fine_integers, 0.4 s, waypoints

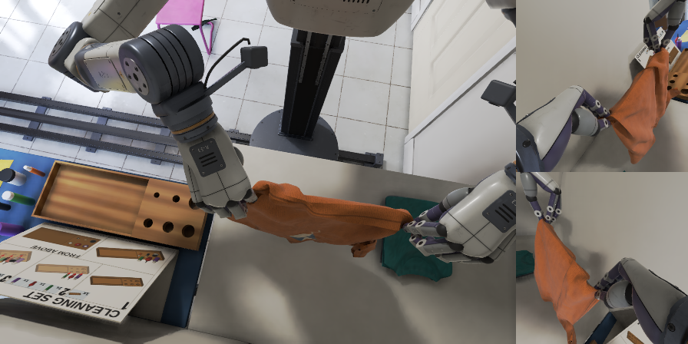R 501 -86 439, 7 23 -97, 86 48 17, 0, tips 14 40 125, 22 51 126, 3 51 126, -13 47 122, -28 49 109. L 503 172 441, 7 -23 -97, -86 48 -18, 0, tips 15 -38 125, 22 -52 126, 6 -52 126, -13 -47 121, -28 -49 109. Base. Camera 601 -39 893, -29 -8 -95, -19 98 -2
50116,-8587,43911,-15295,-26546,-3613,0,1440,4018,12470,2169,5122,12594,314,5133,12591,-1290,4732,12162,-2758,4875,10920,50284,17231,44070,15258,-26607,3613,0,1542,-3815,12545,2226,-5175,12613,602,-5244,12638,-1282,-4665,12120,-2795,-4930,10937,0,0,0

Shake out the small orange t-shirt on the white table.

50079,-8652,44814,-15191,-26548,-3579,0,1981,7783,10437,1867,2818,11496,491,4084,12042,-1290,4803,12161,-2747,4950,10919,50216,17237,44949,15192,-26594,3616,0,2015,-7895,10359,1832,-2893,11579,512,-3991,11987,-1279,-4650,12112,-2786,-4927,10937,1,3,0
